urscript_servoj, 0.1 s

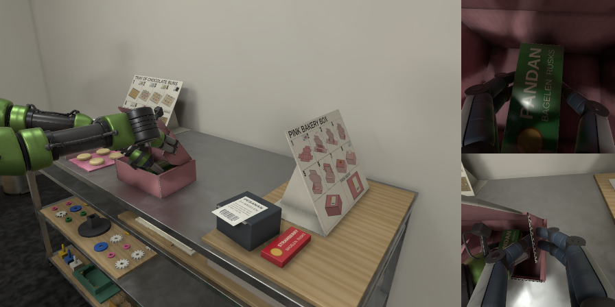R joints -3 1 91 64 -67 38, 618 -68 155, 77 31 -56, 35 -94 -4, 0, tips 0 -10 144, 12 4 144, -12 5 143. L joints -23 9 70 19 -32 99, 620 41 28, 58 23 -78, 25 -96 -10, 51, tips 0 34 145, 12 -34 146, -12 -35 147. Torso joints 747. Base. Camera 190 -832 463, 62 70 -35, 76 -65 2
servoj([-0.0462, 0.0188, 1.5816, 1.1087, -1.1646, 0.6601]) # right
rq_move(255) # right
set_thumb([0.000, -0.010, 0.144]) # right
set_index([0.012, 0.004, 0.144]) # right
set_middle([-0.012, 0.005, 0.143]) # right
servoj([-0.3954, 0.1543, 1.2187, 0.3308, -0.5640, 1.7363]) # left
rq_move(151) # left
set_thumb([0.000, 0.034, 0.145]) # left
set_index([0.012, -0.034, 0.146]) # left
set_middle([-0.012, -0.035, 0.147]) # left
set_torso([0.747])
set_base([0.000, 0.000, 0.0000])

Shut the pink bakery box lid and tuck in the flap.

servoj([-0.0461, 0.0186, 1.5826, 1.1066, -1.1663, 0.6575]) # right
set_thumb([0.000, 0.009, 0.135]) # right
set_index([0.012, -0.020, 0.129]) # right
set_middle([-0.012, 0.000, 0.141]) # right
servoj([-0.3909, 0.1616, 1.2112, 0.3363, -0.5648, 1.7286]) # left
rq_move(181) # left
set_thumb([0.000, 0.029, 0.145]) # left
set_index([0.012, -0.030, 0.146]) # left
set_middle([-0.012, -0.029, 0.146]) # left
